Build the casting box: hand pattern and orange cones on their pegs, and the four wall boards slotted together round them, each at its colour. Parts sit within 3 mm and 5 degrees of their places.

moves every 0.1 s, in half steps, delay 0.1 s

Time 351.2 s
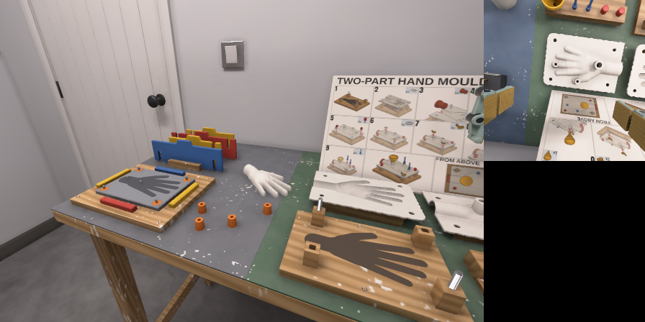C524 R635540350500600500408500540176e594359296

hold
B500500503
B500500512
B500500525
B500500538
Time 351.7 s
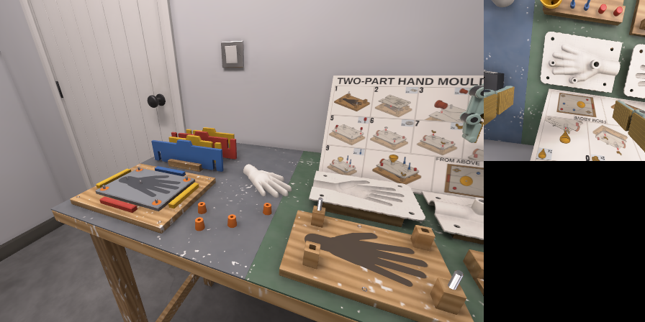C524 R632540352500600500407500538176e593359297

B500500549
B500500558
B500500565
B500500571
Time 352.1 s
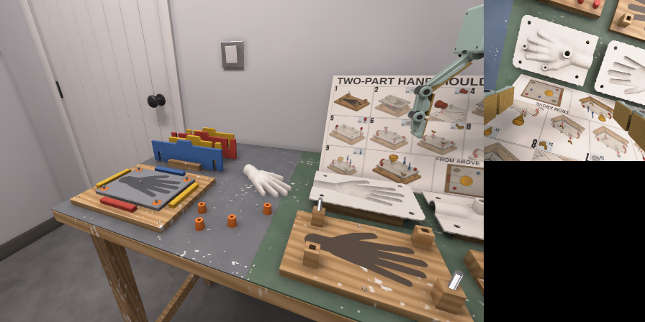C524 R611540365500600500403500523176e582359304

B500500574
B500500576
B500500576
B500500573
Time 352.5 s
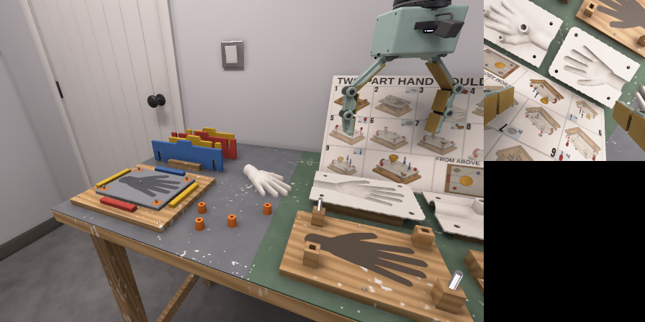C524 R577540378501600499400501500176e562359311

B500500567
B500500560
B500500551
B500500542
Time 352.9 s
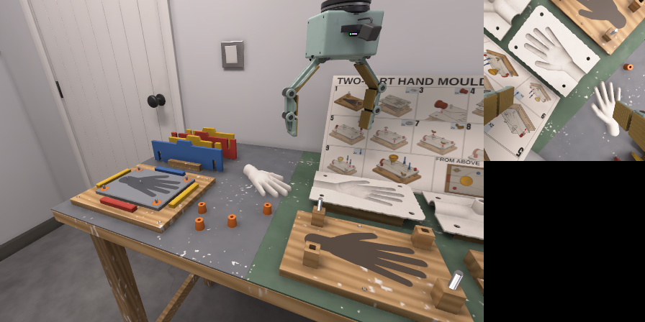C524 R545540382501600500402501481176e543359314

B500500531
B500500518
hold
hold
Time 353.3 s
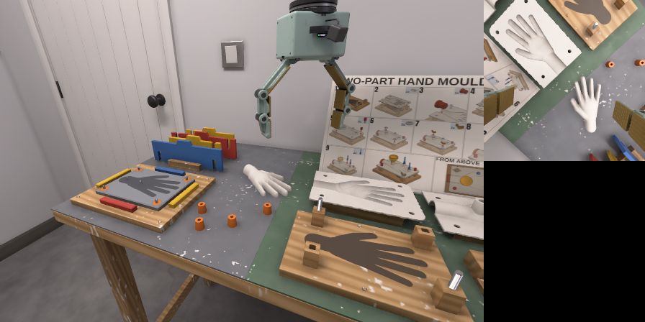C524 R532540382501600500404501473176e534359314

hold
hold
hold
R488508508500500500460
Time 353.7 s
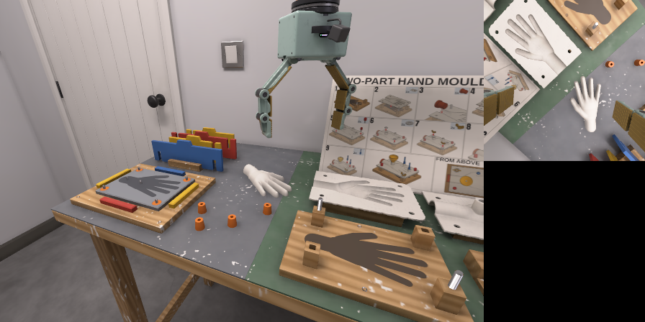C524 R533540382500600500404500473176e535359314

R472520517500498500460
R446538533500490500460
R427550544500482500460
R414558554500476500460
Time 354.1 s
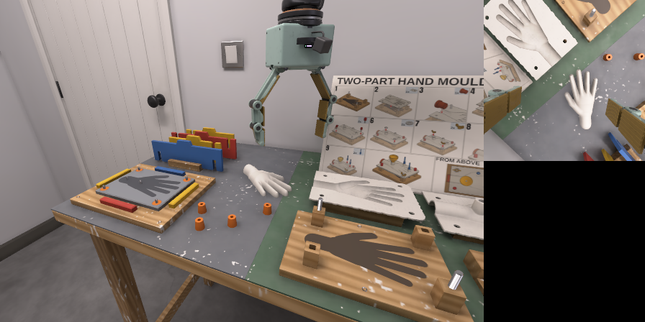C524 R525546387500600500405500468149e531362319

R412560555502474501460
R420554550504476501460
R433546540503482503460
R454530529503490503460
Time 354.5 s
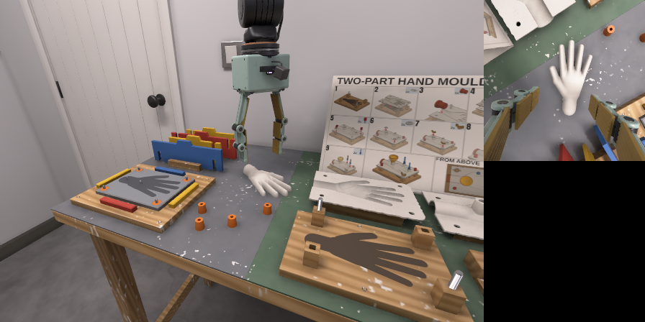C524 R507558398502600499412501452091e519374334

R471518519503496503468
R486506508
hold
hold
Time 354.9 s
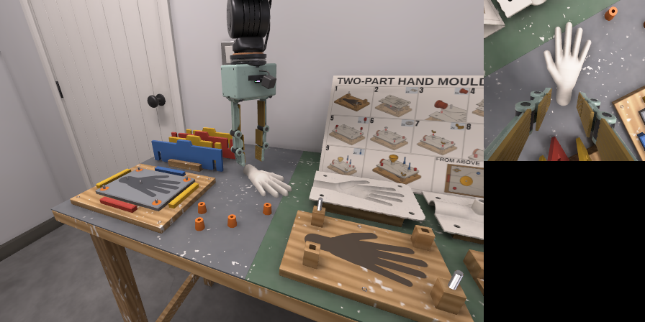C524 R501562402501600499414500449052e514379338

hold
hold
R500522500
R502542501
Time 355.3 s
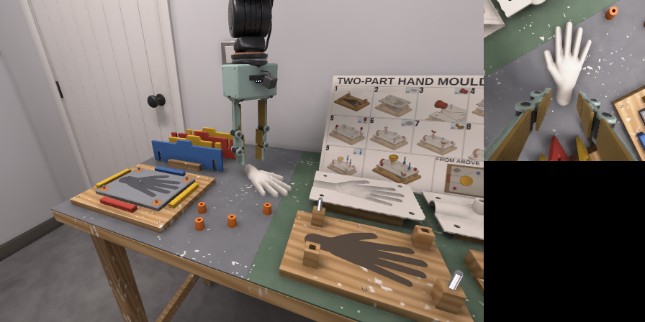C524 R502562402500600500414500449052e515379338

R501548503
R500536500
R500520500
R500506500
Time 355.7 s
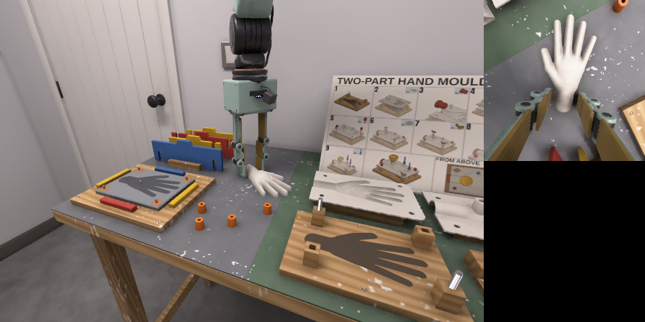C524 R502571402500600499414500449052e514384343

hold
R500502500500500500460
R500500500500500500460
R500500500500500500490
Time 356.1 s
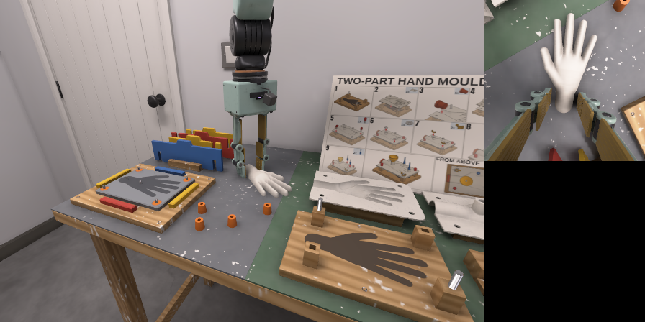C524 R502571402500600500414500449050e514385344

R500500500500500500460
R500500500500500500490
R500500500500500500460
hold
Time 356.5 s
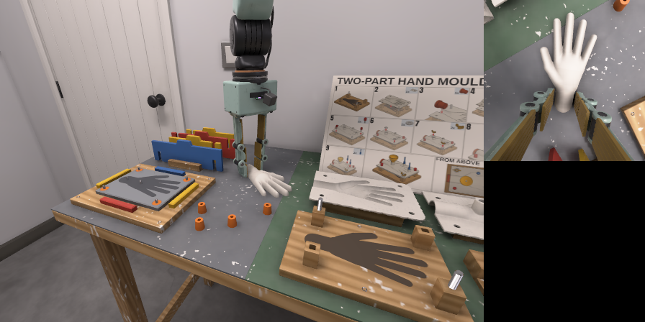C524 R502571402500600500414500449042e514385344

hold
hold
hold
hold
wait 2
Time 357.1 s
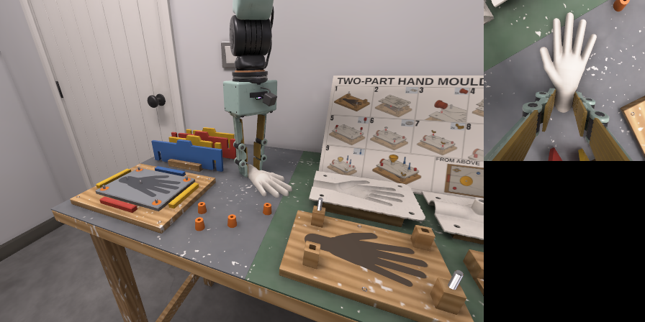C524 R502571402500600500414500449036e514385344

hold
R500486500
R500468500
R499438497
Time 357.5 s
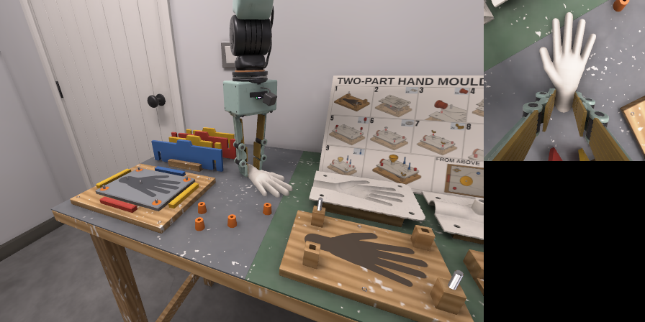C524 R502570402500600500414500449035e514384343

R490418498
R467412491498496499500
R437422486498488499500
R407446480498480499500
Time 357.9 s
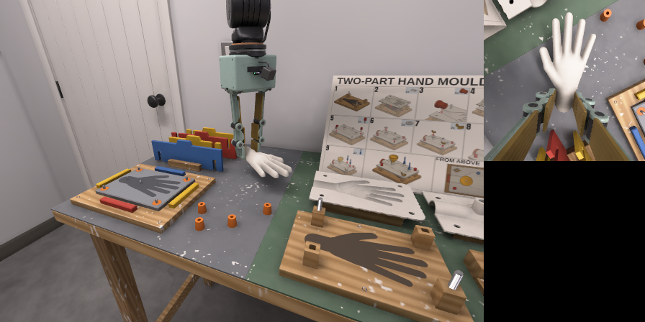C524 R499554401500600501414500448035e514374333

R385468476498472499500
R375490472498470499500
R375500472499470502500
R375508472499470504500
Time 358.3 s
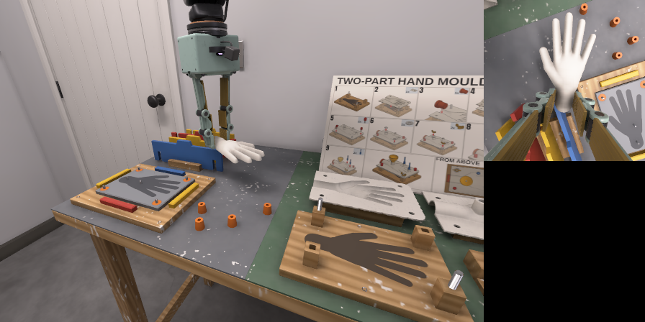C524 R476546396502600500425502433035e501371325

R376516471498468506500
R375522472498470506500
R379526474499470504500
R384532474499472504500
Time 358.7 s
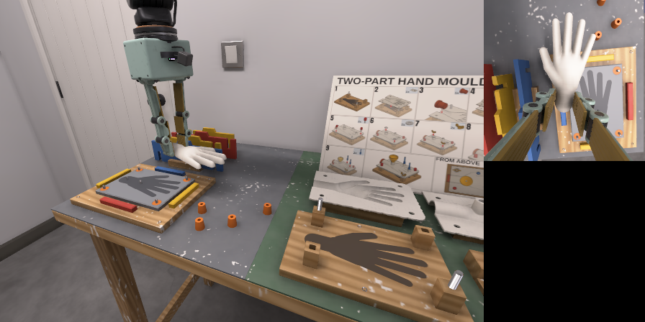C524 R448549390502600500443501418035e485375323

R392534475500476504500
R409532479500482504500
R430528486500490504500
R456522491
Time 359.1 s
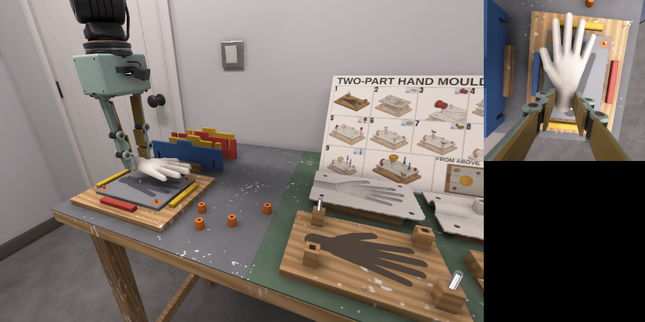C524 R425556385502600500459501409035e470382322

R476516495
R492510499
hold
hold
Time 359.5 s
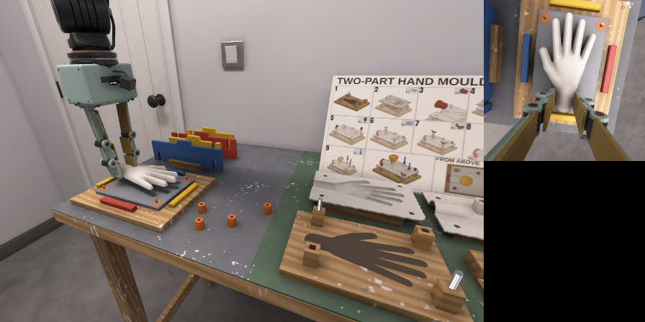C524 R419560383500600500460500408035e465385322

hold
R502506501
R504512501
R503516503
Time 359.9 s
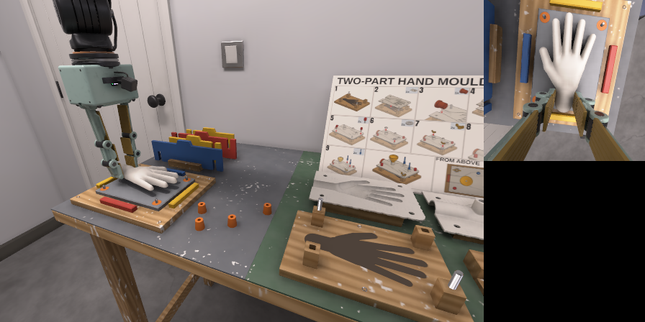C524 R419560383500600500460500408035e465386323

R502516501
R500516500
R500514500
hold
